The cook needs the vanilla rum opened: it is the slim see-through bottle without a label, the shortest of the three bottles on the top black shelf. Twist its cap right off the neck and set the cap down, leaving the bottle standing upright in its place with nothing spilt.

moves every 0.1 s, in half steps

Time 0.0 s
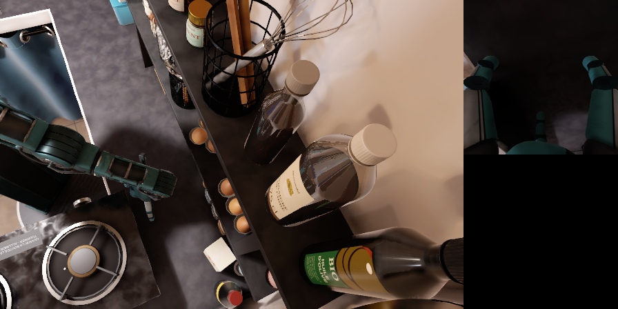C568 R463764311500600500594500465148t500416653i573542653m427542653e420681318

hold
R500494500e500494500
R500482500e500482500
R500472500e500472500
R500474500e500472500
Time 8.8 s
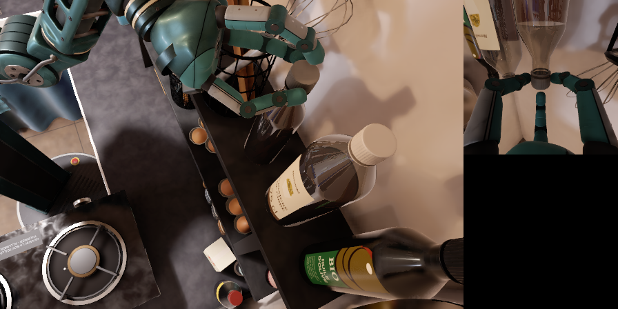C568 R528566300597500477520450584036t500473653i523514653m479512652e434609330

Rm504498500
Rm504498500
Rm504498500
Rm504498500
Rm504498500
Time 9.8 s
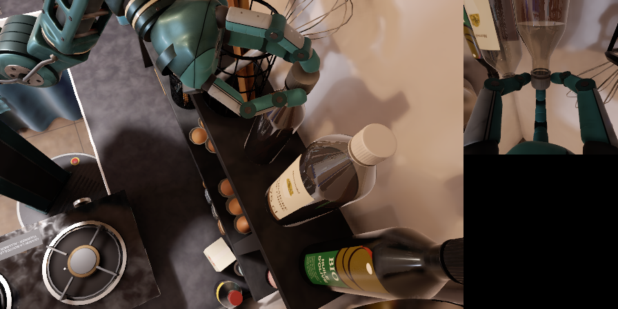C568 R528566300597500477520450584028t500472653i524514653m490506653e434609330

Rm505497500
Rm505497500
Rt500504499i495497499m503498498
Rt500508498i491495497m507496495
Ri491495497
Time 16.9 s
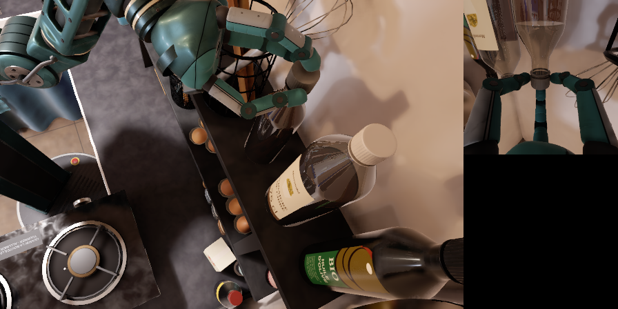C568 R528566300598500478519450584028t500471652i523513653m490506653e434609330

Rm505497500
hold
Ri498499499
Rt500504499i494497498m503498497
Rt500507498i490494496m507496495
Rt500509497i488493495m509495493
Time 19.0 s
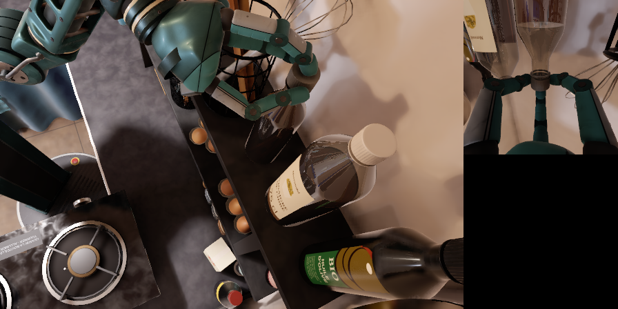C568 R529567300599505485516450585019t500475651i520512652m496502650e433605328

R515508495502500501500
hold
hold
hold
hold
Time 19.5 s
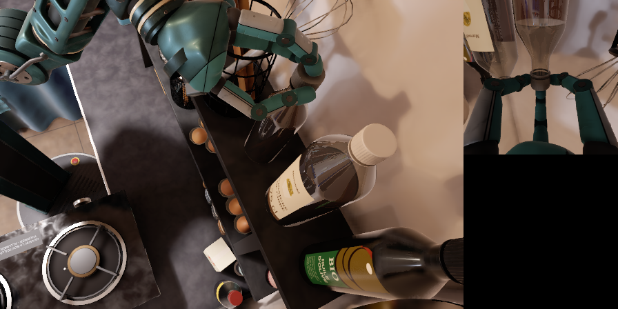C568 R530566300598504483517450585018t500475651i520512651m497502649e433604328

hold
R507510495
R510508498
Rt500524488i470482480m525486478
R503504500t500510496i486492494m511493492
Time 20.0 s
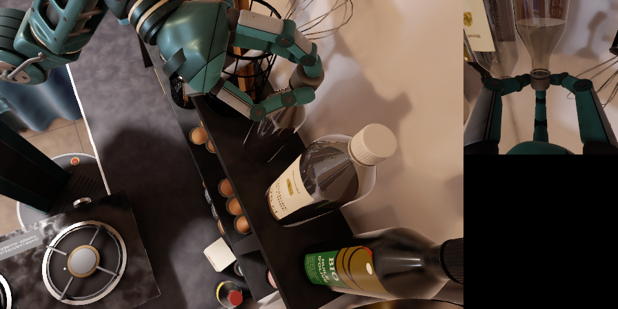C568 R530566300598505483517450585018t500475651i520512652m497502650e433604328

R496496499t500499500i500500501m501500500
R496494499t500499500i501500500m499500500
Rt500499500i501500500m499501500
Rt500499499i501500499m498501499
Rt500496500i503502499m495503500
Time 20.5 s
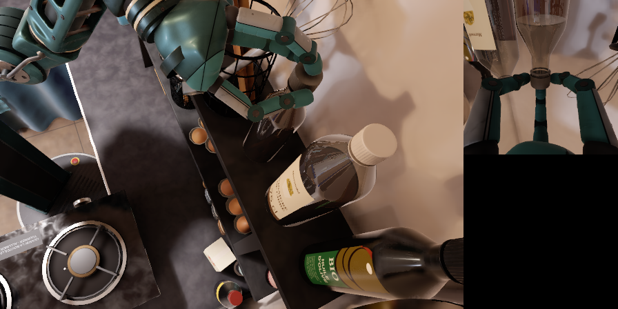C568 R530566300598506483517450585023t500472652i523513652m496502650e433603328

Rt500488501i509505500m484509502
Rt500487501i512507500m476514503
Rt500492500i509505500m478513502
Rt500499500i503502500
R501502498t500503500i499500500m493504500
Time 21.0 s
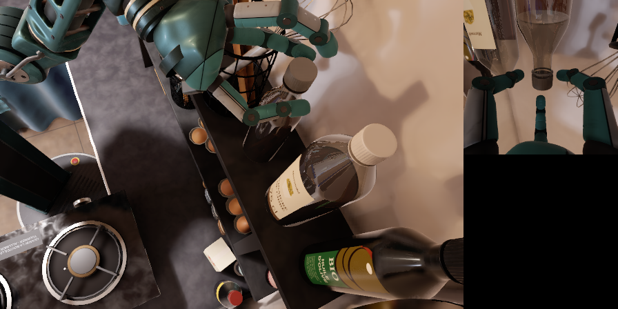C568 R530565300598506483517450585059t500460652i534519652m470517652e433603328

R501502498t500503500
hold
hold
R496500502497502495500
R492502503496502489500
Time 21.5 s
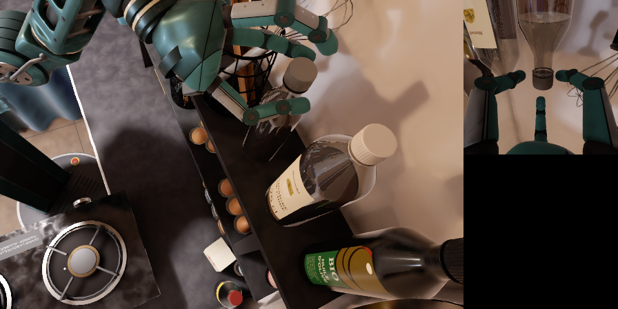C568 R529565299598504483517450585058t500462652i533519652m468518652e433605328

R493504505m499500500
R497502503500502497500
hold
R500500500500504500500
hold
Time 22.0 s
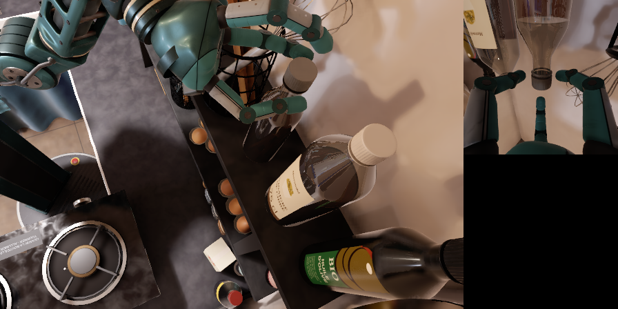C568 R529566300598500481517450585059t500462652i533519652m468519652e434609329

hold
hold
R497500500t500502500i498499500m502499500
R495500503501502498500t500501500
Rt500505499i494496498m507496498
Rt500504500i497498500m503498500
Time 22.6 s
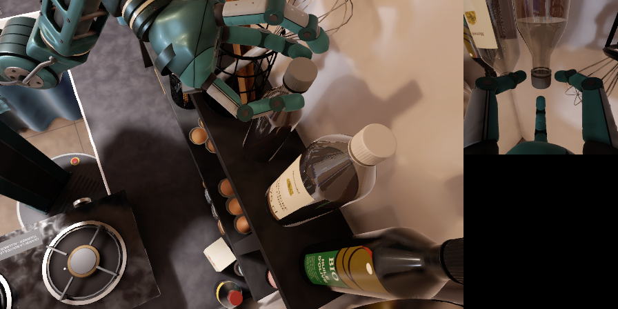C568 R528566300598500479518450585054t500464652i530517652m470517652e434609330

Rt500508501i493496501m507496501
Rt500508501i497498501m502499501
Rt500504500i497498500m503498500
hold
Rt500504498i494497498m506496498
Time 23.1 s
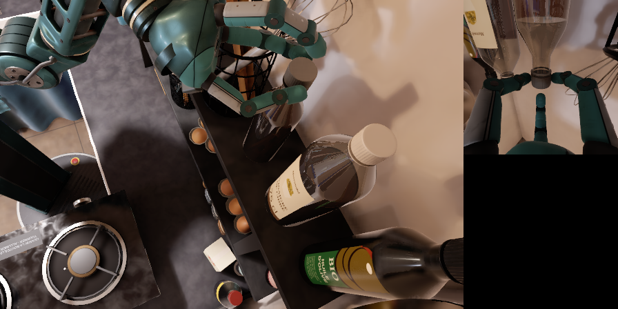C568 R528566300598500479518450585040t500472652i525514652m475514652e434609330

Rt500508498i490494497m510494497
Rt500509497i489494496m511494496
hold
R500506500502498501500t500508497i490494496m505497498
R504512498500496503500m502499499
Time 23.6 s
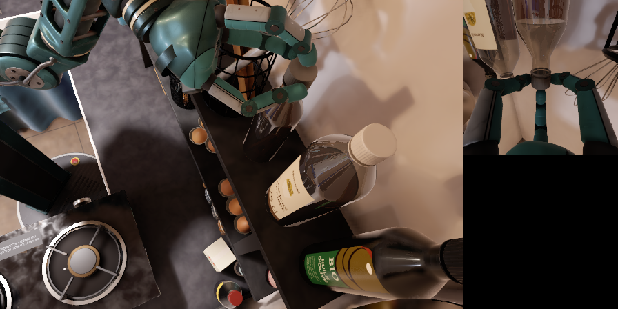C568 R528566300598500480517450585027t500475652i522513652m488507648e435609330

R504512495500482503500
R504510493500466503500
R506512490500450503500
R506512487500440503500
R505510486500436503500t500506498m499501501
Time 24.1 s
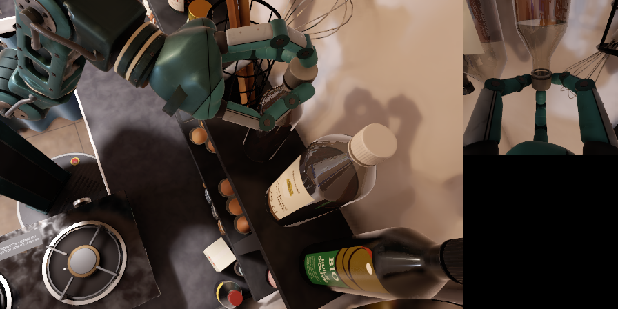C568 R529566300598500519484450585026t500476651i523513652m488507648e433612316

R505510486500436503500
R505510488500444503500
R505510491500454503500t500504499i491495496
R503506497500472500500t500502500i496498499
R500502500t500499500i501500500
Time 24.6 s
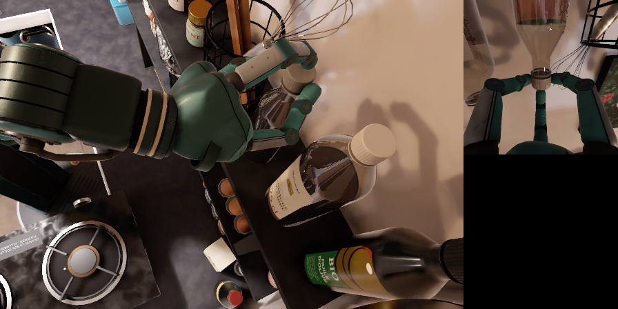C568 R528566299584500554454449573028t500475652i523513652m487507648e425598302

R502500501500498500500i501501500
R500498503500500500500t500499499i502501500m498501500
R499498504498512499500t500498500i502501500m497502500
R498498506500528500500t500496500i504502500m495503501
R498498509500544500500t500492501i505503500m488507503
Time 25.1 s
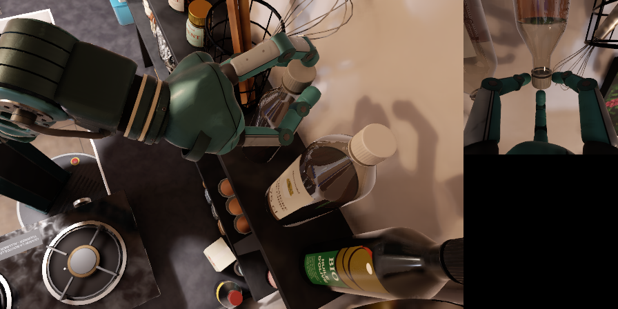C568 R528566299591500542464450578036t500471651i527515653m483510649e427604304

R499498513500556500500t500494501i504502500m488507503
R499500513500564500500m490506503
R499498513500564500500
R499498510500558500500m497502501
R499498507500550500500
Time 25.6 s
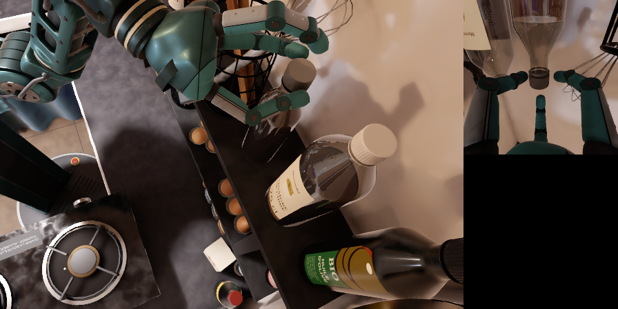C568 R528566301599500490509450586051t500466652i530517653m472516652e434611324

R499500502498532499500
R500498500
R500500497500504500500
hold
hold
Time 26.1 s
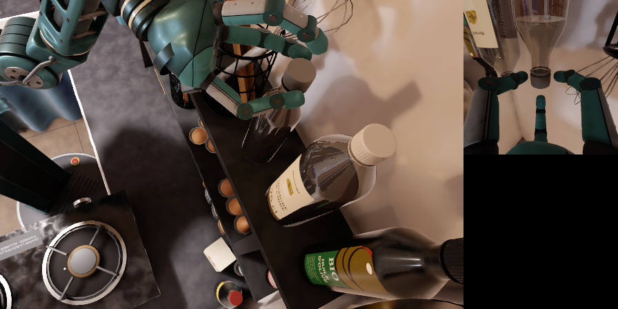C568 R528565300598500479518450585051t500466652i530517653m471517652e434609330

hold
hold
hold
R500500503
hold
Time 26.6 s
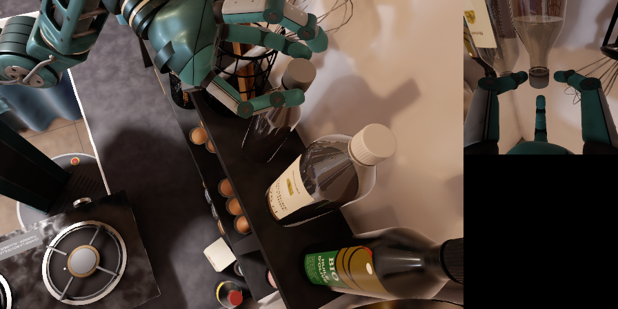C568 R528565301598500479518450585051t500466652i530517653m471517652e434609330

hold
R498502499
R497506497t500502500i497498500m502499500
R497506497t500505500i495497500m504497500
hold
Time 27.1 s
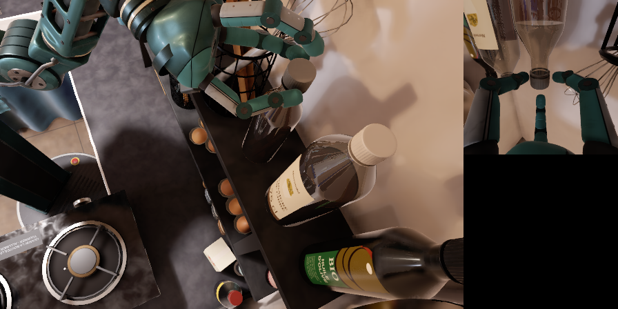C568 R527566301598500479518450585045t500469652i526515653m473515652e435611330

Rt500505500i495497500m504497500
Rt500505500i495497500m504497500
Rt500505500i495497500m504497500
Rt500499500i495497500m504497500
Ri500500499m504497500
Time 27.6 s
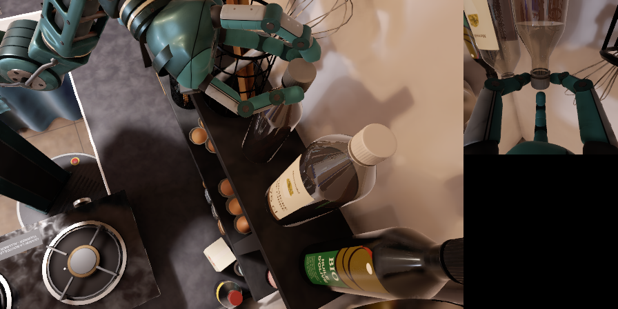C568 R527566301598500479518450585035t500473653i522513653m479512653e435611330

Ri500500499m504497500
Rm505497500
R500500500m505497500
Rm505497500
Rm505497500
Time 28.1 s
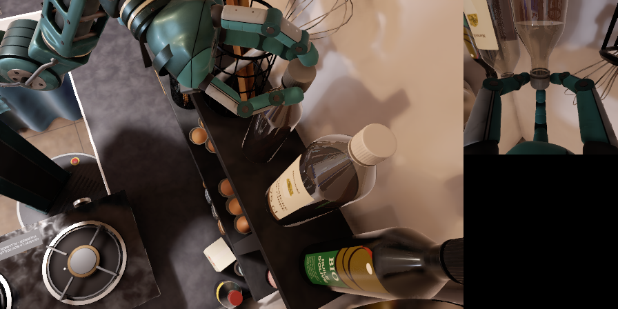C568 R527566301598500479518450585031t500471653i523513653m486508653e435611330

Rm505497500
Rm505497500
Rm505497500
Rm505497500
Rt500501500i499499500m502499499
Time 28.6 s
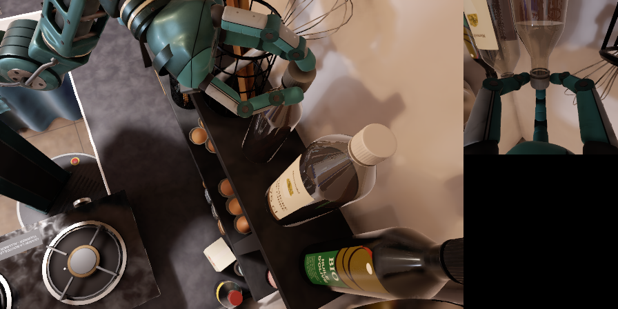C568 R527566301598500479518450585025t500471653i523513652m493504653e435611330

Rt500505499i495497498m504497497
Rt500508497i491495496m507496494
Rt500505498i494497497m504498497
Rt500505498i494496498m504498498
Ri493496498m504498498
Rt500506498
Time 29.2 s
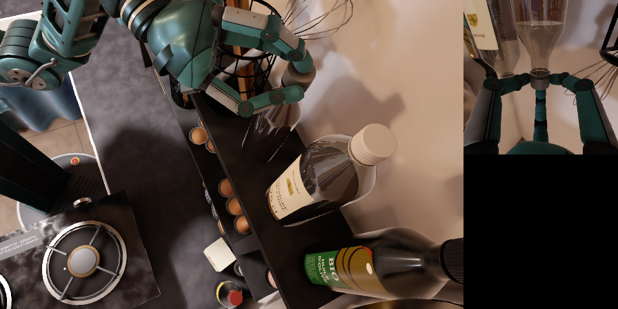C568 R527566301598500479518450585021t500473652i521512652m496503651e435611330

Ri493496497
Rm505497497
Ri492496497
R498500499
Rt500507498
R498500499
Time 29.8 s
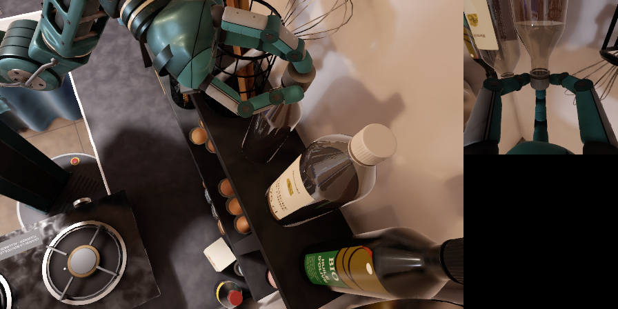C568 R527566301598500479518450585021t500473652i521512652m496502651e435611330

hold
Ri491495496m506497496
hold
R503506500502500504500t500514494i482490491m514492490
R510520498502500513500t500524489i472483482m524486480
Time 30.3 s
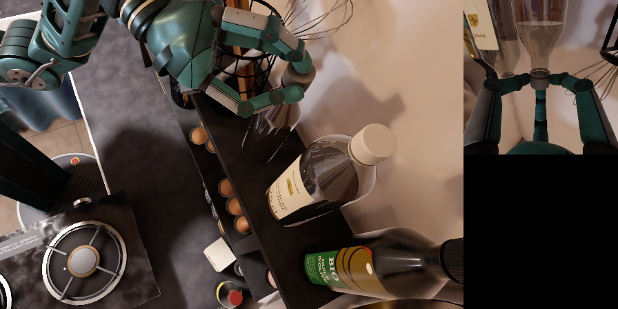C568 R527566301598500479518450585021t500473652i521512652m496502650e435610330

R514530496502500515500t500529484i466480475m530483472
R517540496502500515500
R521544494m530483471
R524548494
R527550494504496511500
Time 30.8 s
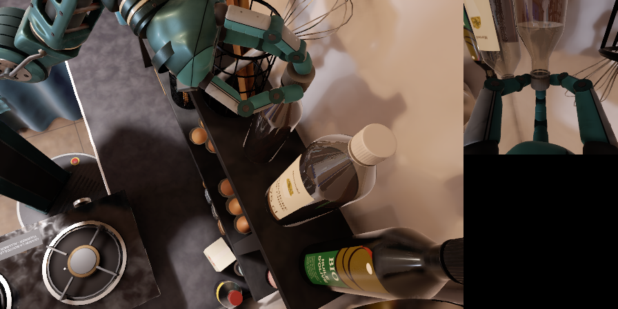C568 R528567300598505479520450584018t500475651i520511651m496502650e434606329

R524552494502488513500
R521552492502482513500
R521552492502478513500
R522552487502468513500
R523554486502452513500
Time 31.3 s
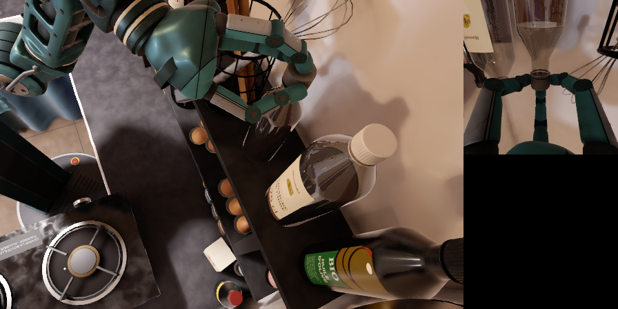C568 R528567301600505497505450587018t500475651i520511651m496502650e434608323

R523552483502448513500
R515508492502504501500
hold
R519512509499512502500
hold
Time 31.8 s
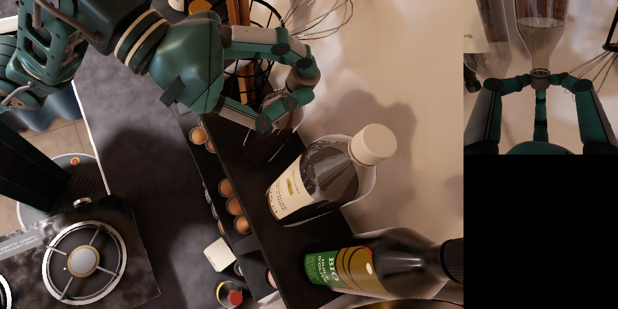C568 R529566299600504505498450586018t500475651i520512651m497502649e433608319

hold
hold
R505510491
hold
R507508501t500517492i478487487m518489485
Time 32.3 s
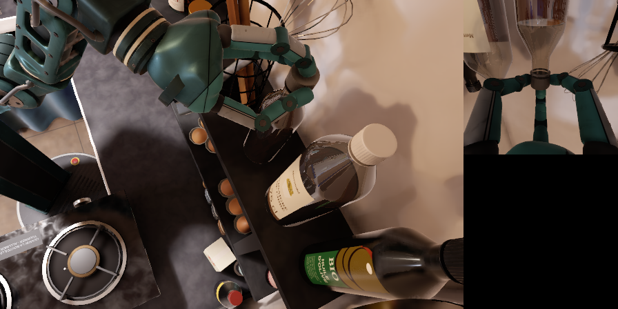C568 R529566299600505505499450587018t500475651i520512651m497501649e433607320

R498502499t500503499i496498499m504498498
R492496493t500499500i501500500m499500500
R494496492t500499500i501501500
Rt500499499i501500499m499501499
Rt500498500i501501500m498501500
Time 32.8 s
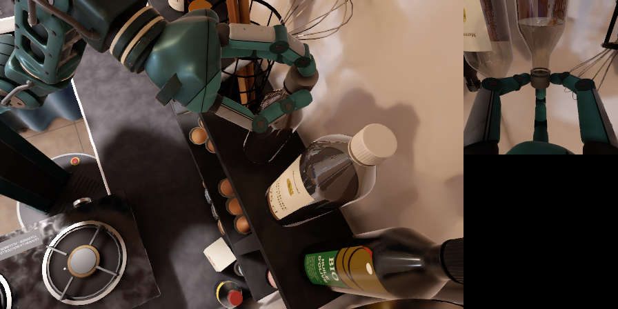C568 R528566299600506504499450587023t500472651i523513652m496502650e433607319

Rt500492500i506503500m489507501
Rt500486501i512507500m479512502
Rt500489501i513508499m475514502
Rt500495501i509505500
R500502500500502497500t500501500i501500500
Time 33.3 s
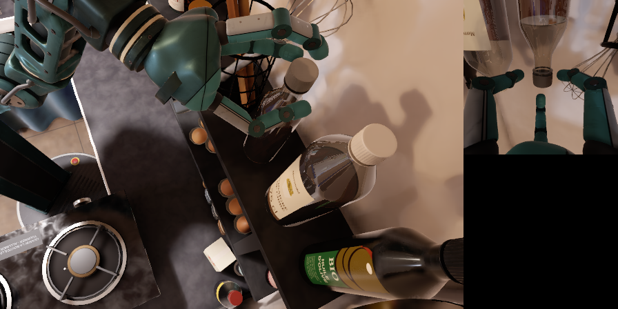C568 R528565299600506504499450587060t500459652i536521652m472516652e433607319

R496506505499508492500t500503501i497498501m496503501
R495506509499516489500t500503500
R498504511501520493500
R499500510500524497500
R499498507500524500500
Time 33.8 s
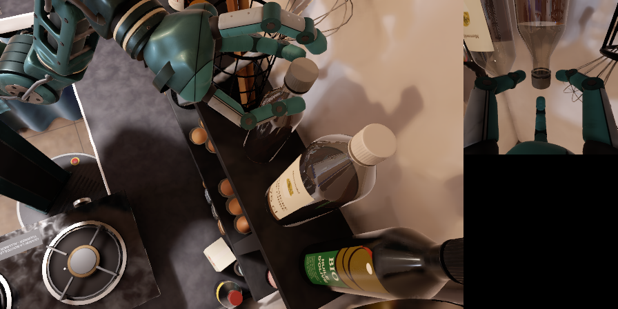C568 R527566300600500492507450586059t500462652i533519653m468519653e435612325

R500500503500522500500
R500500500500520500500
R500502500500516500500
hold
hold
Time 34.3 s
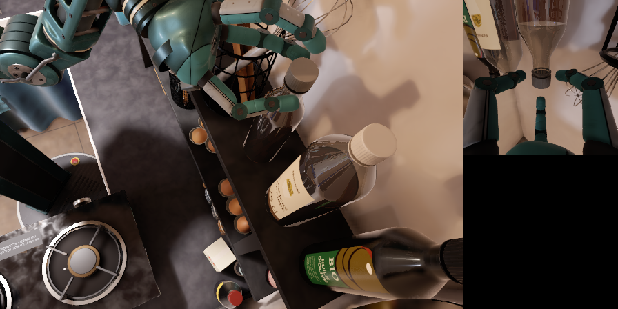C568 R527566301597500475522450584059t500462652i533519653m468519653e435610331

hold
hold
hold
R503496500t500501500i498499500m502499500
R506494500i497498499m503498499
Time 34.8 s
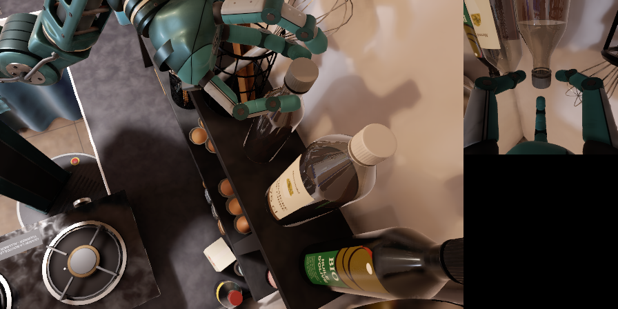C568 R528566300597500475522450584057t500463652i532518653m469518653e435609331

R503494500t500505499i493496498m507496498
Rt500504500i496498500m504498500
Rt500509501i493496501m503498501
R500500500t500508501i498499501m502499501
Rt500505500i496498500m504498500
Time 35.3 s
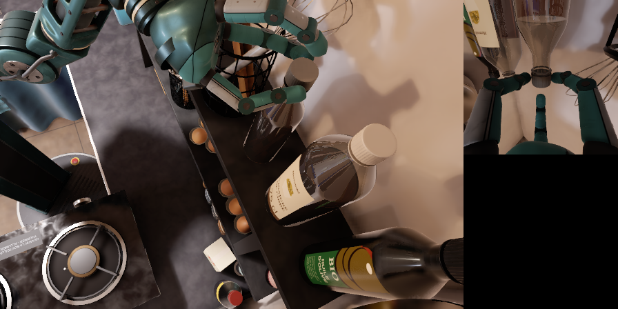C568 R528565300597500475522450584041t500473653i525514653m474515653e434608331

Rm502499499
Rt500504498i493496498m506497498
Rt500508497i489494496m509495496
Rt500509497i488493495m510494496
hold
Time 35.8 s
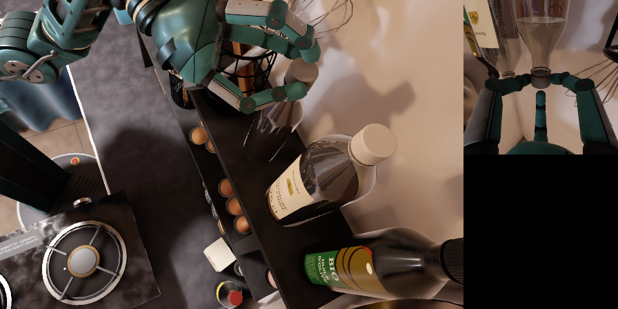C568 R528566301597500475522450584030t500475652i522513652m483510649e434608331

R501506498502500501500
R505512497500496503500m501499500
R505512494500482503500
R505512491500464503500
R508512488502448504500t500507498i491495497m499500501
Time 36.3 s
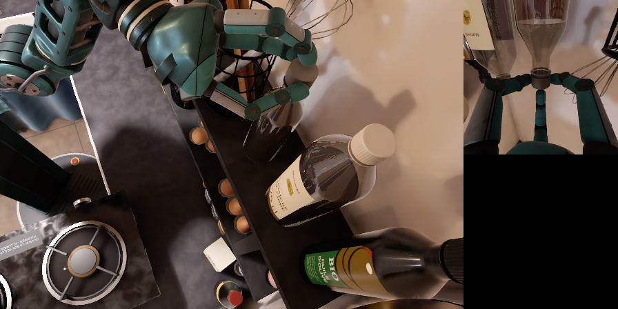C568 R528566300600500492507450586027t500475652i522513652m486508648e434610326

R506512487502438504500t500506498m499501501
R506512487500432503500i492495497m498501501
R506512490500432503500t500504499i492496497m498501501
R505510491502442501500t500502499i493496497m497502501
R505510494502454501500t500501500i495497498m497502501
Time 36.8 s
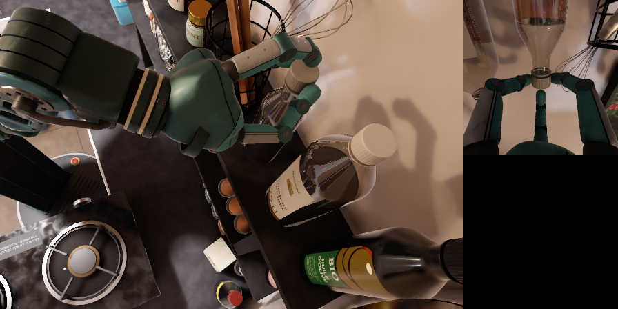C568 R528566299589500546461449577030t500475651i523513653m484509650e428605305

R504506495500470500500t500501500i498499499m499500500
R500502500t500501500i501500500m502499499
R500500503t500499500i501501500m501499500
R500498503500500500500i501501500m499500500
R499498504498514499500t500498500i502501500m498501500
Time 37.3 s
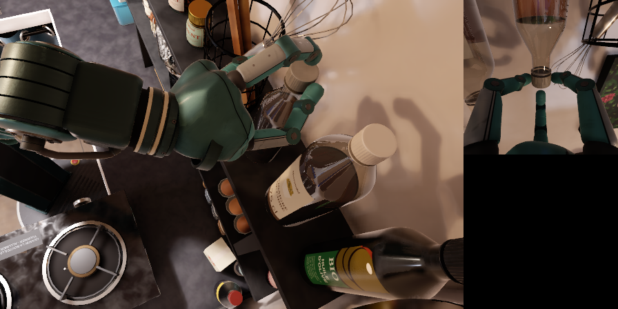C568 R528566299584500554454449573032t500474652i525514653m484509650e424598302

R498498506498530499500t500496499i504502499m495503500
R499500510500546500500t500491500i505503500m490506502
R499500513500558500500t500494500m490506502
R498498514500564500500i502501500m492505502
R499498513500564500500t500499501
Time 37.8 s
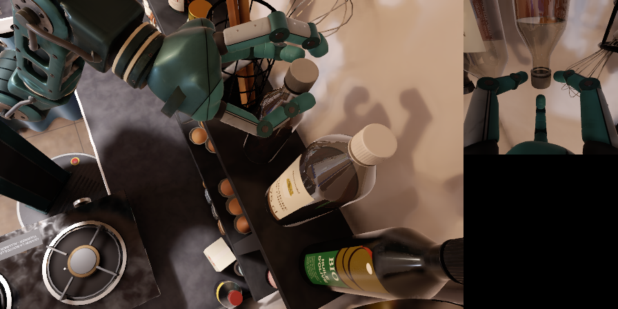C568 R528565300600500507494450586050t500466652i529517653m472516652e433611316

R499498510501558498500
R499498507501548498500
R499498502500530500500
hold
hold
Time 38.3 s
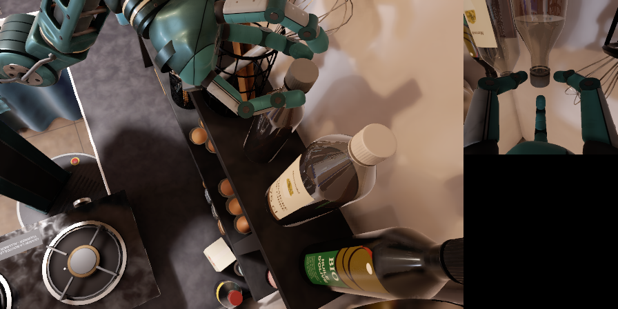C568 R528565301598500478519450584051t500465653i529517653m471517652e434608330

hold
R500504500
R500508500t500503500i497498500m501499501
Rt500505500i495497500m503498501
Rt500505500
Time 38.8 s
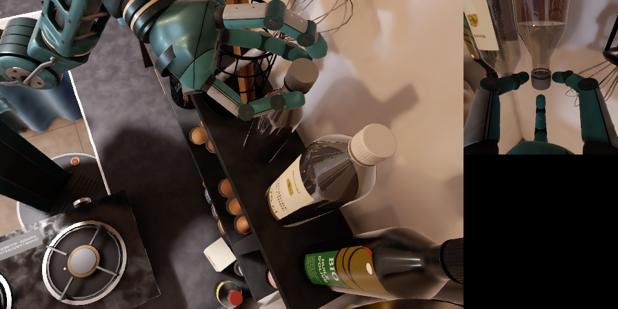C568 R528566300598500478519450584047t500468653i527516653m472516653e435610330

Rt500505500i495497500m505497500
Rt500505500i495497500m505497500
Rt500505500i498499500m505497500
Rt500503500i500500499m505497500
Rt500500499m505497500
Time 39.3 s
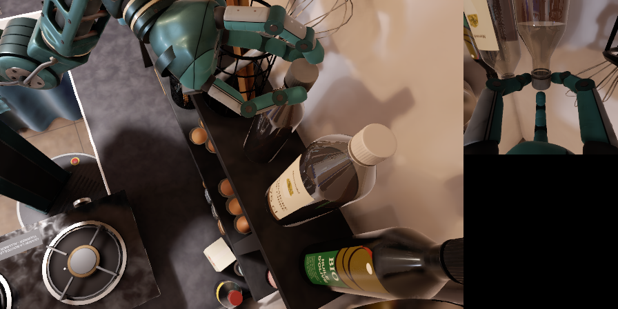C568 R528566300598500479519450584035t500474653i524514653m480512653e435610330

Rm505497499
Rm505497500
Rm505497500
hold
Rt500499500m505497500
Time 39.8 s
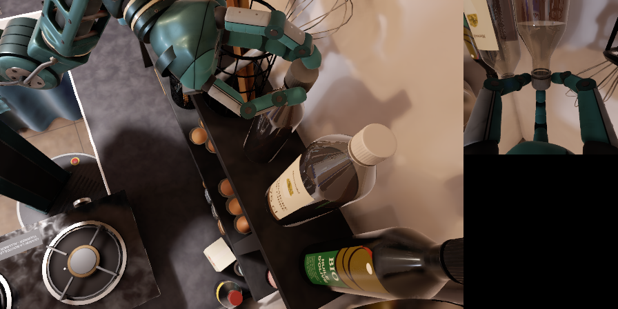C568 R528566300598500479519450584031t500473652i525514652m486508653e435610330

Rm505497500
Rm505497500
Rm505497499
Rm505497499
Rm501499499
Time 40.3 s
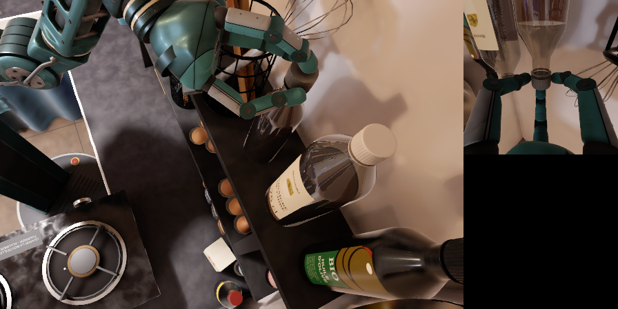C568 R528566300598500479519450584026t500472652i525514652m494504652e435610330

Rt500504499i495497498m504498497
Rt500507498i491495496m507496495
Rt500507498i490494497m507496496
Rt500504499i493496498m505497498
Rm504498498
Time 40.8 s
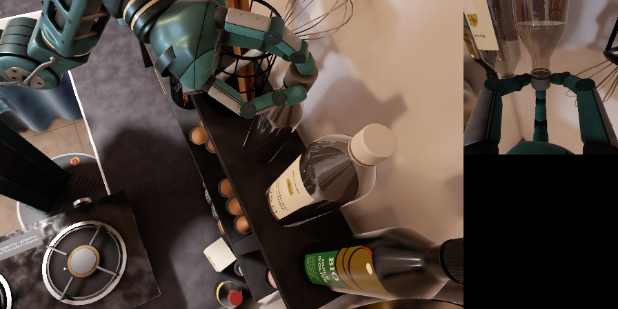C568 R528566300598500479519450584022t500474652i523513652m496503651e435610330

hold
Rt500504498
hold
hold
R507514498502500507500t500510496i487492494m510494493
R514526496502500515500t500517493i478487488m518489486
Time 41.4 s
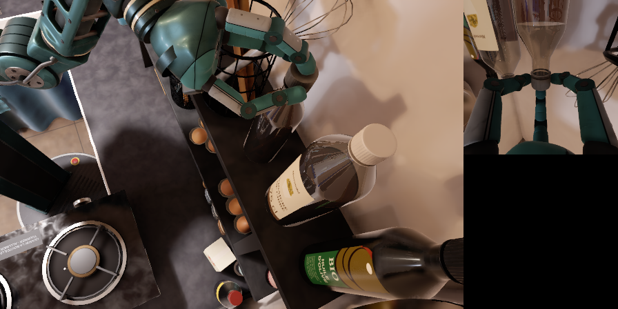C568 R529567300598501479519450584021t500475651i522513652m495503651e434609330

R515534495502500515500t500521490i473484484m524486480
R518542495502500513500t500523488i470483481m527484476
R522544493502500513500t500526486i467481477m530483472
R522546493t500527485i466480476m531482470
R522548493502494513500
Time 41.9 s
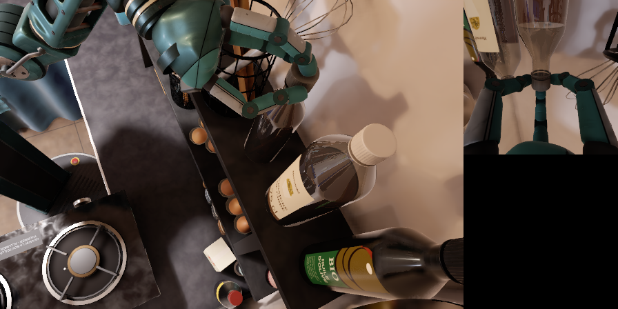C568 R529567300598505479521450584019t500476651i521512651m495503650e433604329

R521550492502486513500t500526486
R521550489502480510500
R523550489502474510500
R525550487502460513500
R524550484502448513500
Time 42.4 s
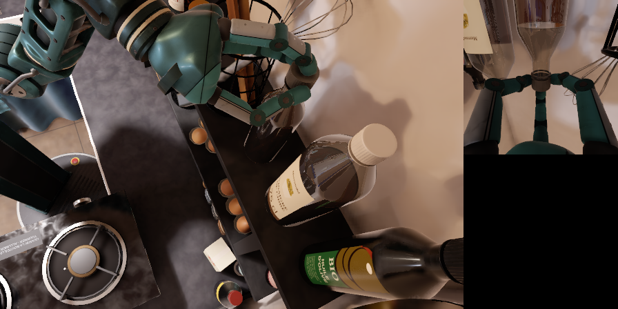C568 R529567300600505500503450587019t500477650i521512652m495503650e433607321

R523550486501456511500
R523550486501472511500
R525550490501480511500
R524550491501482511500
R525548490501482511500
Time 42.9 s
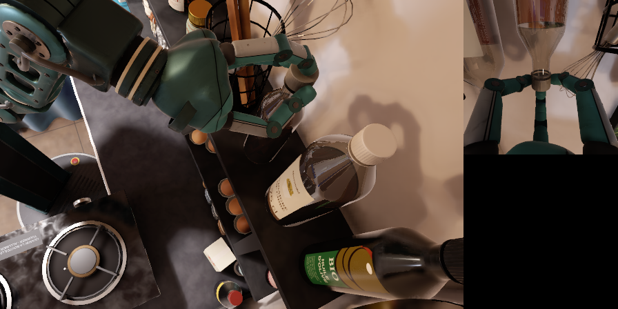C568 R529567300596505527479450584019t500477650i521512652m495503650e430606311

R523548489501482511500
R523548489501482511500
R525548490499484510500
R524548491499484510500
R523546489501482511500
